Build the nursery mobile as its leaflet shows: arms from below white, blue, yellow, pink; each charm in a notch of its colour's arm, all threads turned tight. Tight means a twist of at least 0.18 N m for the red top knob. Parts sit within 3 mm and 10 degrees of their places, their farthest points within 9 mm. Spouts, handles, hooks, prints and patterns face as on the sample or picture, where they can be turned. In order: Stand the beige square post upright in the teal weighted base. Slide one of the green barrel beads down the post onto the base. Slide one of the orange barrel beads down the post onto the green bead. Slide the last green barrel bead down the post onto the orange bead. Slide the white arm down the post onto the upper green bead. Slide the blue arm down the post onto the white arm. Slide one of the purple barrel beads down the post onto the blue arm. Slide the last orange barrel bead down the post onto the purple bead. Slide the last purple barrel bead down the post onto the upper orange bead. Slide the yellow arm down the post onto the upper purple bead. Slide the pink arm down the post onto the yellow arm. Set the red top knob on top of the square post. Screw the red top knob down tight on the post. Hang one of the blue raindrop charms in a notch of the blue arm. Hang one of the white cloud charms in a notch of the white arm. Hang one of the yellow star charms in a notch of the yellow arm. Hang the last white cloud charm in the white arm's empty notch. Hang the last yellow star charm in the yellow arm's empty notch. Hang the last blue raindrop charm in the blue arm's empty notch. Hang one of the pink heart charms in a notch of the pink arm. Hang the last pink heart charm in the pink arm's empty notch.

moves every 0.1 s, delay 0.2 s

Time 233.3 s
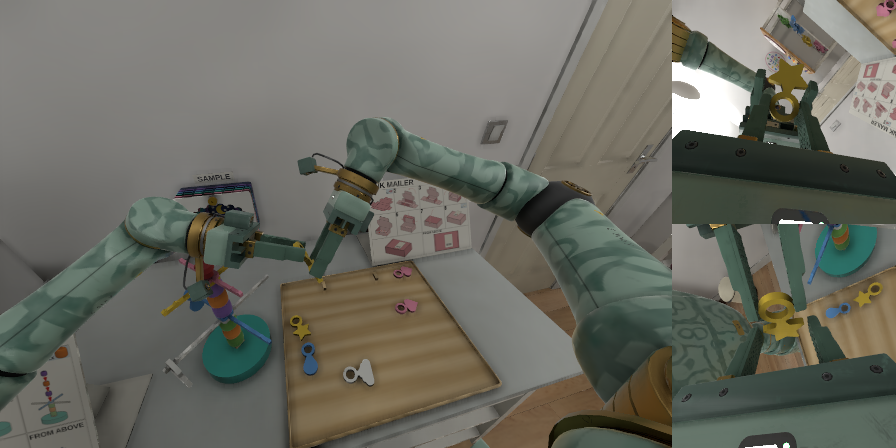C534 R488570318455579459490541591056e581548325 L484566320597525501489541591032e400571258 E473534

L500500499
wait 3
R506491505501500500500 L494503495500497503500
R512487509502500498500 L486506490500494506500
R514507505505498493500 L478510485501491508500
R512534498508497488500 L473513482501488510500
R510550494510496485500 L468515480501487511500
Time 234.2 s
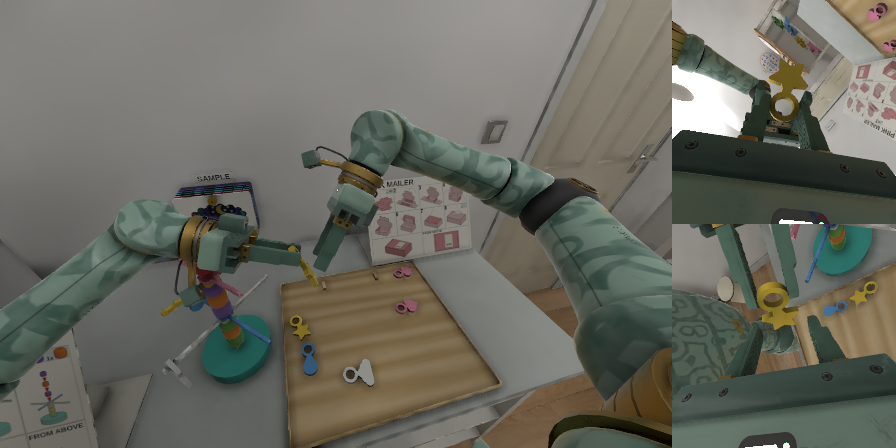C535 R491567320455580460490540591056e582547325 L481567318596529505483540590032e396571254 E473534

R510555492511496484486 L466516480501486512500
R511557492511496484500 L465517481501486513500
R511556492511496485500 L464516482501486513500
R510555493511496485500 L464516483500486513500
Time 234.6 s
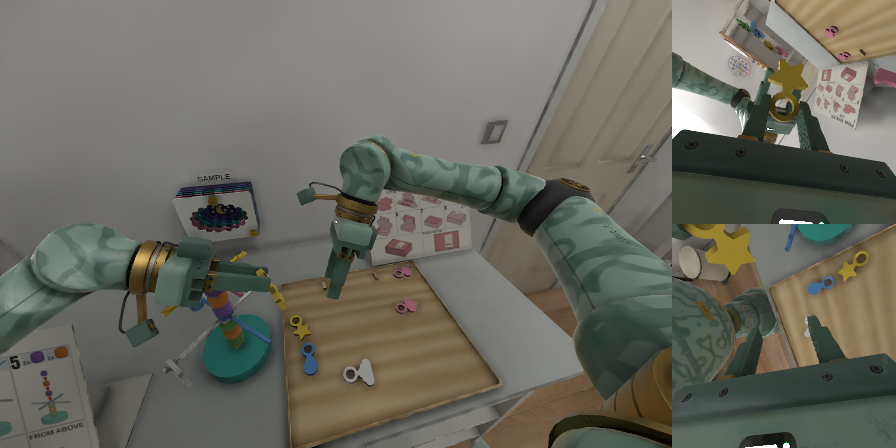C534 R496589318477593471493528596042e580549326 L467575309586545526457533584032e379568236 E473534

R510555493512496484500 L463516484500486513500
R510555493512496484500 L462516486501486513500
R510554493511496485500 L461516487501486512500
R510550494510497486500 L460515488501486512500
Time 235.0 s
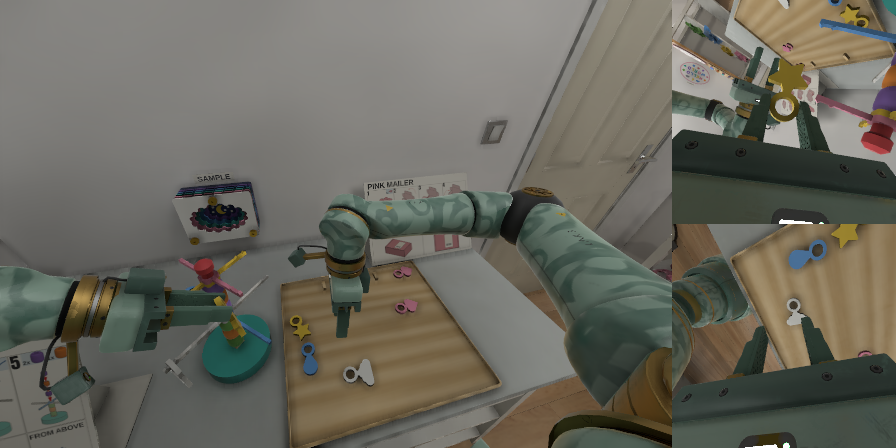C534 R500613315501599486492514599042e571555328 L451582302568559543435522573032e371562220 E473534

R508543495509497487500 L459515492500486513500
R506532496507497490500 L459513502500487512500
R504522497505498494500 L461511512500489510500
R502511498503499497500 L469508514500492507500
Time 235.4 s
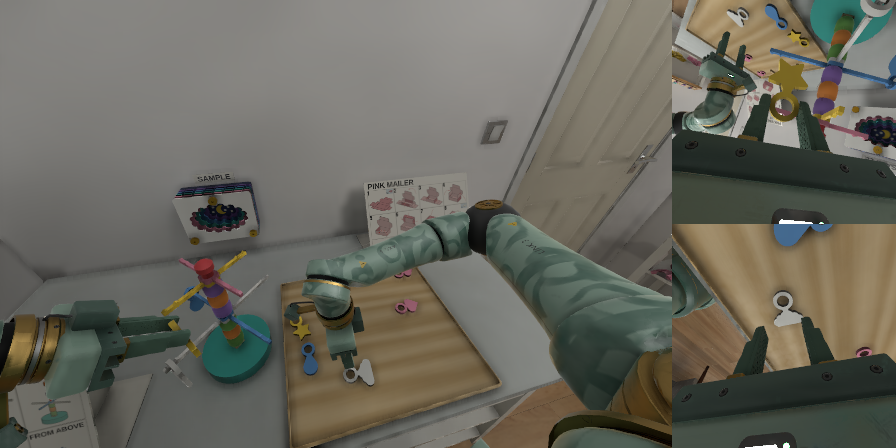C534 R503632313519598499489503599042e562560329 L436587298549567555421509560032e368559211 E473534

R501503499 L479505511500495505500
L489502506
L497501502501499501500
L500500500
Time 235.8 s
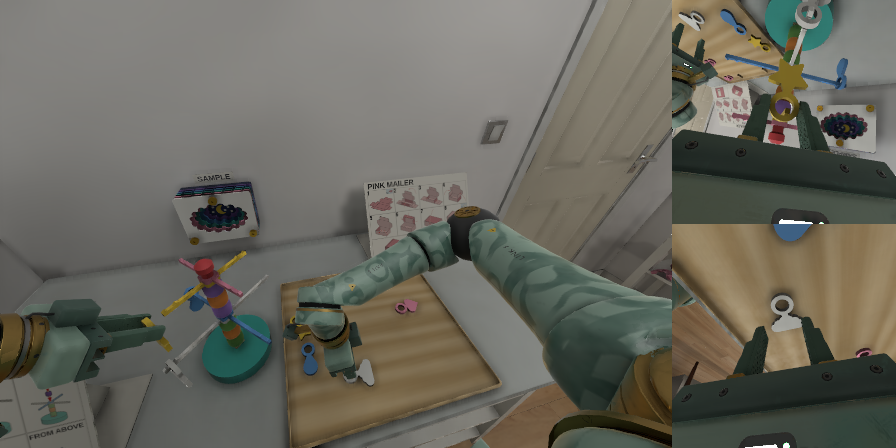C534 R504638312525597504487499599042e557562329 L422591303534572560413500550032e367558209 E473534

hold
L501499500
L504499505
L507499511
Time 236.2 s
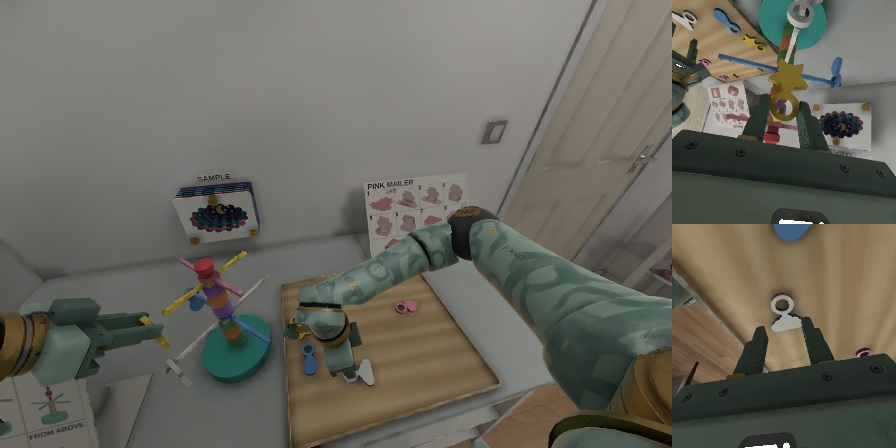C534 R504638313525597504487499599042e557562329 L422591304533572561413499549032e367558209 E473534

L508499513
L508499512
L507500511
L506501509
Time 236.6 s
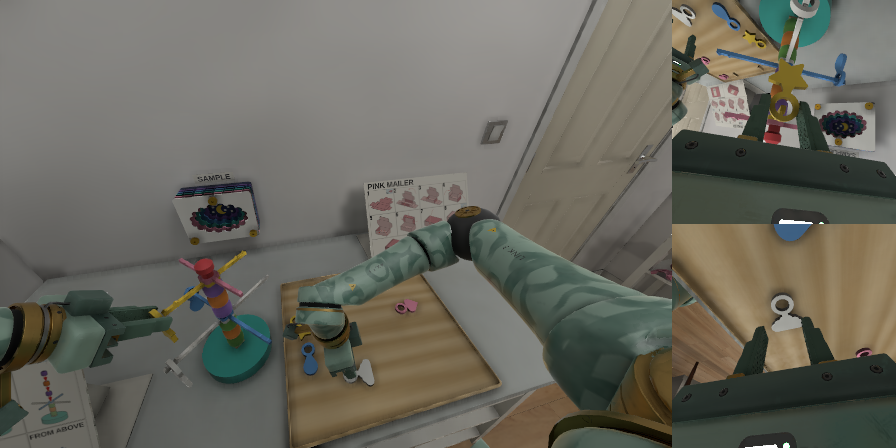C534 R504638312525597504487499599042e557562329 L424591307534572561413499549032e368559213 E473534

L503503506
L501505502
hold
L500501499
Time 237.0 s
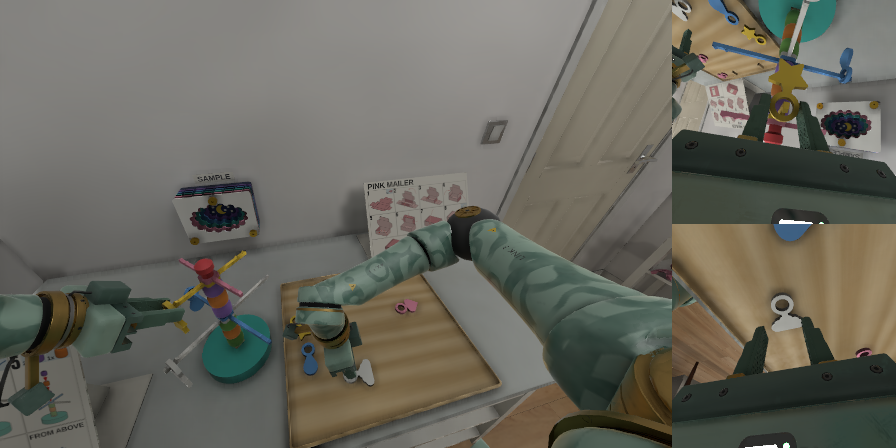C534 R504638312525597504487499599042e557562329 L426592312534572561413499549032e370560218 E473534

hold
hold
L500500500500500500513
hold
hold
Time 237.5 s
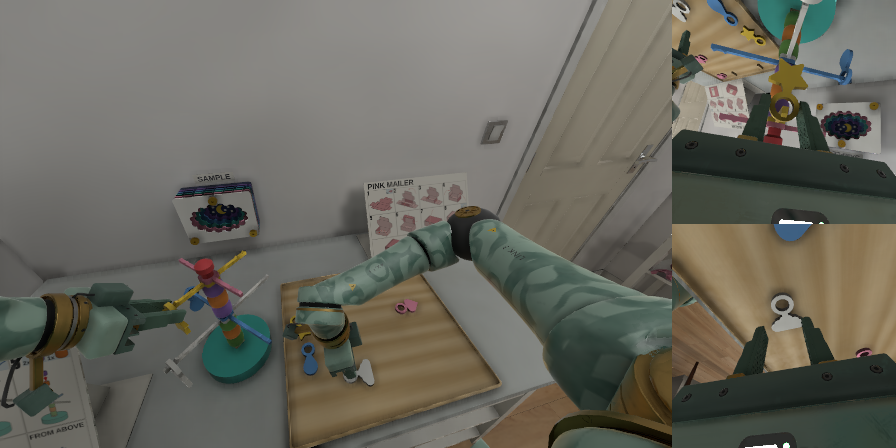C534 R504638313525597504487499599042e557562329 L426593311534572561413499549032e370561218 E473534

hold
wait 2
R500489500500499499500 L496494491
R500477500501497497500 L490486482
R499464498502495495500 L486473478500502501500
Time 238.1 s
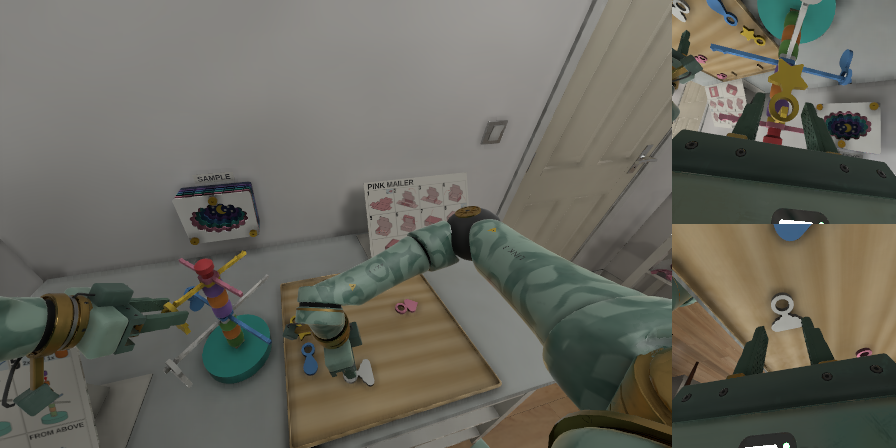C534 R504638313525597504487499599042e557562329 L426593312534572561413499549045e370561218 E473534

R499455498502493493500 L485463479499505501500
R500449499502492492500 L484455482498507501500
R500446499502492492500 L484450484497508502495
R499445499502492492500 L485448484497509502500
